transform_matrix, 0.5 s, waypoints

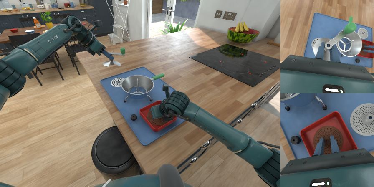R 495 8 27, 45 25 -86, 49 -87 0, 21. L 676 290 208, 44 -47 -77, -73 -69 0, 18. Base. Head 11 41. Camera 112 17 485, 74 15 -66, 20 -98 0
right matrix: 0.750 0.487 0.447 0.495 0.418 -0.873 0.249 0.008 0.512 0.000 -0.859 0.027; gripper: 0.021
left matrix: 0.529 -0.725 0.441 0.676 -0.555 -0.688 -0.467 0.290 0.642 0.003 -0.766 0.208; gripper: 0.018
base: 0.000 0.000 0.000
head: 0.200 0.720

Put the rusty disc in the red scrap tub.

right matrix: 0.750 0.487 0.447 0.495 0.418 -0.874 0.249 0.008 0.512 0.000 -0.859 0.026; gripper: 0.036
left matrix: 0.528 -0.725 0.441 0.676 -0.554 -0.688 -0.468 0.290 0.643 0.003 -0.766 0.209; gripper: 0.008
head: 0.200 0.719
